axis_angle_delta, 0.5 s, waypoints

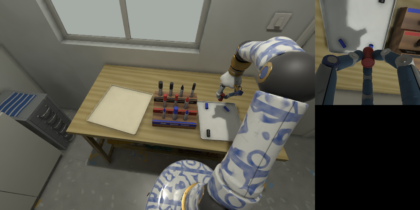R 546 -106 200, 0 0 -100, 35 94 0, 18, tips 0 -17 146, 16 9 146, -14 8 147. Base. Camera 14 161 751, 61 8 -79, 13 -99 0

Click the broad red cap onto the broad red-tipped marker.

position: -1.1 11.2 3.7; rotation: 0.70 0.70 0.15 0.4; gripper: 0.3; thumb: 0.0 0.9 -0.4; index: -1.1 -0.7 -0.6; middle: 1.2 -0.7 -0.6
base: 0.0 0.0 0.0
